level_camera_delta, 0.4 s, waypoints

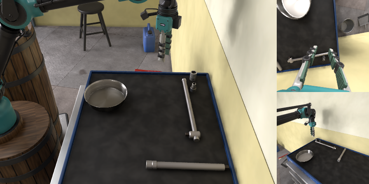R 98 551 855, 0 100 0, 42 0 91, 42. Camera 1673, 0 66 75, 100 0 0

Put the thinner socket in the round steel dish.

R624588481501445500500
